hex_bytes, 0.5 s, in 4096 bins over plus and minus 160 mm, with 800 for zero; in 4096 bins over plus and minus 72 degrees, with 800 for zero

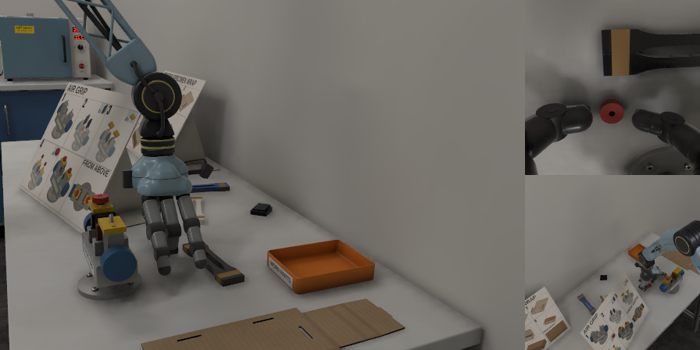R -175 385 894, 3 100 -7, 44 -8 -89, 38, tips 0 -32 158, 30 122 159, 0 30 160, -30 120 160. Base. Camera 399, 1 26 97, 100 -2 0

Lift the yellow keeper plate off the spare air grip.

80180778F800800800BF98008008008008008008008008008008287E6800800800
